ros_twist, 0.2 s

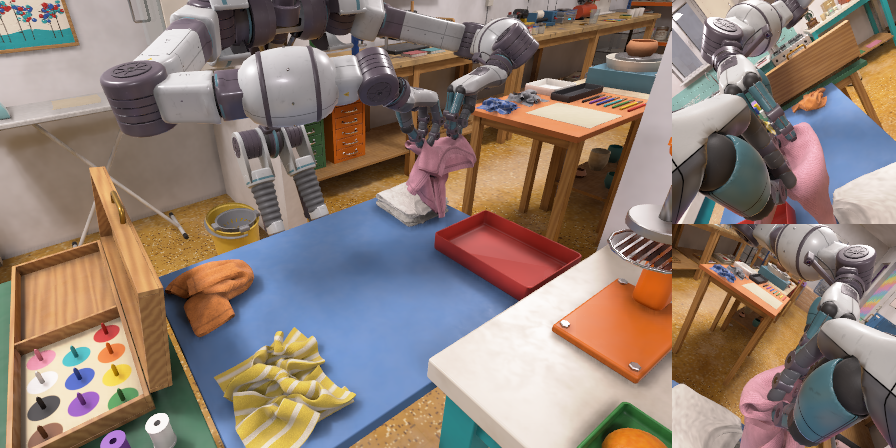R 610 70 237, -2 29 -96, -6 95 29, 0, tips 23 53 151, 35 69 154, 6 67 153. L 612 177 238, 1 -30 -95, -7 95 -30, 0, tips 13 -55 150, 28 -63 153, 6 -70 156. Base. Camera 1302 -621 585, -73 46 -51, 55 83 -5

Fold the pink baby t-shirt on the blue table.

right_twist: {linear: {x: 0.061, y: 0.002, z: 0.023}, angular: {x: 0.00, y: 0.00, z: 0.00}}
right_gripper: {position: 0.000}
right_thumb: {thumb_x: 0.000, thumb_y: 0.000, thumb_z: 0.000}
right_index: {index_x: 0.000, index_y: 0.000, index_z: 0.000}
right_middle: {middle_x: 0.000, middle_y: 0.000, middle_z: 0.000}
left_twist: {linear: {x: 0.060, y: 0.005, z: 0.027}, angular: {x: 0.00, y: 0.00, z: 0.00}}
left_gripper: {position: 0.000}
left_thumb: {thumb_x: 0.000, thumb_y: 0.000, thumb_z: 0.000}
left_index: {index_x: 0.000, index_y: 0.000, index_z: 0.000}
left_middle: {middle_x: 0.000, middle_y: 0.000, middle_z: 0.000}
cmd_vel: {linear: {x: 0.000, y: 0.000}, angular: {z: 0.00}}
